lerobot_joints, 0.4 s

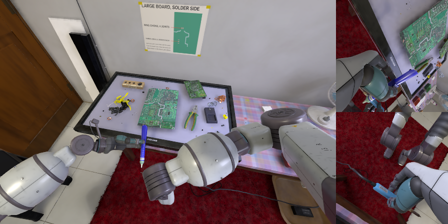R joints 91 25 -111 130 44 -89 -60, 369 -10 635, 65 -11 -76, -75 7 -65, 13, tips 19 42 152, 31 74 154, 6 76 155. L joints 27 54 -25 116 91 -46 94, 522 130 711, 0 -100 0, -35 0 94, 19, tips 21 -40 153, 29 -80 155, 6 -77 155. Torso joints 380. Base. Head 0 52. Camera 229 0 1323, 62 0 -78, 0 -100 0
{"right_j1.pos": 90.7, "right_j2.pos": 25.2, "right_j3.pos": -111.3, "right_j4.pos": 130.4, "right_j5.pos": 44.5, "right_j6.pos": -88.7, "right_j7.pos": -59.9, "right_grip.pos": 11, "right_thumb_x.pos": 19.2, "right_thumb_y.pos": 42.2, "right_thumb_z.pos": 152.5, "right_index_x.pos": 30.6, "right_index_y.pos": 74.5, "right_index_z.pos": 154.3, "right_middle_x.pos": 6.1, "right_middle_y.pos": 76.2, "right_middle_z.pos": 154.8, "left_j1.pos": 27.2, "left_j2.pos": 53.7, "left_j3.pos": -25.3, "left_j4.pos": 116.4, "left_j5.pos": 90.7, "left_j6.pos": -46.0, "left_j7.pos": 93.9, "left_grip.pos": 16, "left_thumb_x.pos": 20.7, "left_thumb_y.pos": -39.5, "left_thumb_z.pos": 152.9, "left_index_x.pos": 29.4, "left_index_y.pos": -80.2, "left_index_z.pos": 154.7, "left_middle_x.pos": 6.0, "left_middle_y.pos": -77.2, "left_middle_z.pos": 154.9, "t1.pos": 380.1, "forward.pos": 0.0, "left.pos": 0.0, "turn_left.pos": 0.0, "pan.pos": -0.1, "tilt.pos": 51.7}

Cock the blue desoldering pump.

{"right_j1.pos": 83.8, "right_j2.pos": 20.0, "right_j3.pos": -113.8, "right_j4.pos": 121.5, "right_j5.pos": 37.5, "right_j6.pos": -84.1, "right_j7.pos": -58.6, "right_grip.pos": 0, "right_thumb_x.pos": 21.6, "right_thumb_y.pos": 70.9, "right_thumb_z.pos": 141.2, "right_index_x.pos": 29.5, "right_index_y.pos": 55.7, "right_index_z.pos": 147.1, "right_middle_x.pos": 6.1, "right_middle_y.pos": 65.5, "right_middle_z.pos": 150.2, "left_j1.pos": 28.0, "left_j2.pos": 51.3, "left_j3.pos": -30.7, "left_j4.pos": 114.2, "left_j5.pos": 90.1, "left_j6.pos": -51.2, "left_j7.pos": 101.6, "left_grip.pos": 3, "left_thumb_x.pos": 20.4, "left_thumb_y.pos": -54.6, "left_thumb_z.pos": 148.2, "left_index_x.pos": 29.3, "left_index_y.pos": -72.2, "left_index_z.pos": 152.5, "left_middle_x.pos": 6.4, "left_middle_y.pos": -70.0, "left_middle_z.pos": 152.0, "t1.pos": 380.2, "forward.pos": -0.2, "left.pos": -0.1, "turn_left.pos": 0.0, "pan.pos": -0.1, "tilt.pos": 51.7}
